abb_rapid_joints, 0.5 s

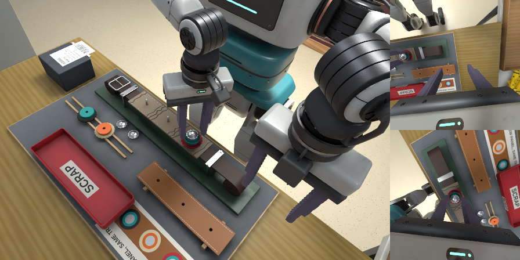R joints 113 -4 -105 82 -65 78 25, 404 86 115, 0 0 -100, 82 -57 0, 40. L joints 107 54 -86 93 101 -106 38, 471 310 202, 0 0 -100, 3 100 0, 78. Torso joints 350. Base. Camera 703 304 602, -50 -35 -79, -65 76 7
T_ROB_R: MoveAbsJ [112.5,-3.7,-104.8,82.4,-65.2,78.1,25.3], vmax, fine, tool0;
T_ROB_R: g_MoveTo 40.4;
T_ROB_L: MoveAbsJ [106.6,54.3,-86.4,92.7,100.9,-106.2,38.4], vmax, fine, tool0;
T_ROB_L: g_MoveTo 78.1;
Set_torso [350.1];
Set_base [0.0,0.0,0.0];

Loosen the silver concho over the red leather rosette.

T_ROB_R: MoveAbsJ [111.5,-3.9,-105.6,82.9,-66.1,76.9,25.6], vmax, fine, tool0;
T_ROB_R: g_MoveTo 19.4;
Set_base [-0.1,0.0,0.0];
